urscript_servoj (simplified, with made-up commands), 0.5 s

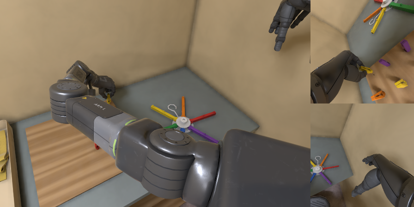R joints 126 9 -82 84 -92 97 -105, 435 45 505, -1 0 -100, 100 0 -1, 96, tips 15 -12 123, 21 106 124, 4 106 125, -13 107 122, -28 104 102. L joints 64 72 -85 44 140 -55 -96, 449 643 76, 14 14 -98, -74 67 -1, 0, tips 15 -37 124, 16 -60 125, 7 -44 69, -10 -40 61, -21 -40 55. Torso joints 388. Base. Camera -176 200 741, 69 21 -69, 33 -94 4
right: servoj([2.1959, 0.1645, -1.4376, 1.4686, -1.6005, 1.7008, -1.8411])
right: rq_move(0)
right: set_thumb([0.015, -0.012, 0.123])
right: set_index([0.021, 0.106, 0.124])
right: set_middle([0.004, 0.106, 0.125])
right: set_ring([-0.013, 0.107, 0.122])
right: set_little([-0.028, 0.104, 0.102])
left: servoj([1.1174, 1.2632, -1.4833, 0.7612, 2.4355, -0.9638, -1.6704])
left: rq_move(255)
left: set_thumb([0.015, -0.037, 0.124])
left: set_index([0.016, -0.060, 0.125])
left: set_middle([0.007, -0.044, 0.069])
left: set_ring([-0.010, -0.040, 0.061])
left: set_little([-0.021, -0.040, 0.055])
set_torso([0.388])
set_base([0.000, 0.000, 0.0000])

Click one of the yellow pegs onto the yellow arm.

left: servoj([1.2077, 1.1346, -1.5076, 0.9428, 2.3435, -1.1736, -1.8369])
left: rq_move(254)
left: set_thumb([0.016, -0.047, 0.121])
left: set_index([0.018, -0.050, 0.122])
left: set_middle([0.007, -0.044, 0.064])
left: set_ring([-0.010, -0.041, 0.058])
left: set_little([-0.021, -0.041, 0.052])
set_base([0.000, 0.000, -0.0003])
